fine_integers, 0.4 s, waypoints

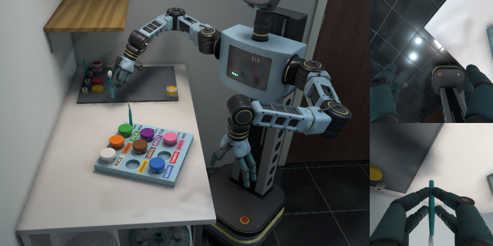R 424 -471 929, 56 -14 -82, 23 97 -1, 0, tips 19 -6 130, 19 7 131, -19 12 131, -19 -12 131. L 532 237 949, 0 0 -100, 0 -100 0, 112, tips 19 66 131, 19 -66 131, -19 -66 131, -19 66 131. Base. Camera 1218 635 1676, -61 -53 -58, -67 74 2
42386,-47072,92909,2908,25174,-1034,0,1897,-601,13035,1857,710,13052,-1857,1221,13122,-1857,-1164,13145,53179,23682,94870,-31394,-2,33,11170,1857,6612,13103,1857,-6615,13101,-1857,-6614,13101,-1857,6616,13100,0,0,0

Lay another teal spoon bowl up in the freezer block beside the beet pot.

44586,-29441,92750,-3967,25055,1114,0,1899,-407,12949,1857,363,12870,-1857,573,12899,-1857,-486,12919,53181,23672,94882,-31405,-1,24,11170,1857,6612,13103,1857,-6615,13100,-1857,-6614,13101,-1857,6616,13100,2,11,-1
